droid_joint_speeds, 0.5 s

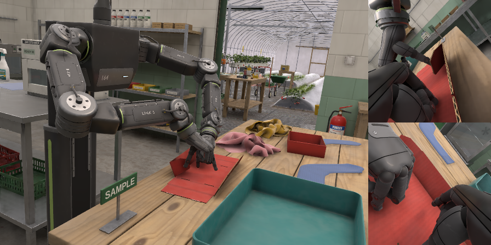R joints 50 32 -72 103 30 -65 48, 518 -49 34, 0 0 -100, 92 38 1, 59, tips 13 -10 104, 12 88 104, 5 37 63, -8 34 56, -18 33 50. L joints 77 35 -120 90 20 14 49, 483 16 10, 10 -40 -91, -22 88 -42, 0, tips 18 -37 68, 14 -41 105, 5 -36 62, -8 -34 56, -19 -32 50. Torso joints 746. Base. Camera 862 -899 394, -43 87 -23, 89 46 8

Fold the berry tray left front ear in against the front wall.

[0.18, 0.11, 0.11, -0.05, 0.33, -0.01, -0.26, 0.25, 0.000, 0.000, 0.000, 0.000, 0.000, 0.000, 0.000, 0.000, 0.000, 0.000, 0.000, 0.000, 0.000, 0.000, 0.000, 0.00, 0.00, 0.00, 0.00, 0.00, 0.00, 0.00, 1.00, 0.000, 0.000, 0.000, 0.000, -0.003, 0.000, 0.000, 0.000, 0.000, 0.000, 0.000, 0.000, 0.000, 0.000, 0.000, 0.000, 0.000, 0.000, 0.000]
